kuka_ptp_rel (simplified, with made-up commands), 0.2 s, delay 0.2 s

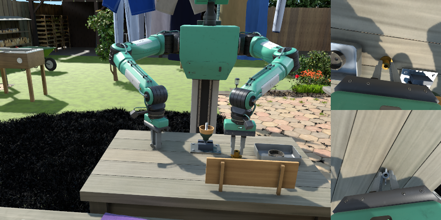R joints 86 28 -105 69 93 -72 -90, 719 -202 16, 0 1 -100, -75 -66 -1, 20. L joints 87 14 -106 54 98 -74 40, 753 115 27, -1 0 -100, 0 -100 0, 21. Torso joints 646. Camera 1743 -40 508, -94 -12 -31, -13 99 1

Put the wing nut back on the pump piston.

R: GRIP(0.4)
L: PTP_REL {A1 0.81, A2 0.38, A3 0.41, A4 0.81, A5 0.07, A6 -0.83, A7 0.35}
L: GRIP(0.0)
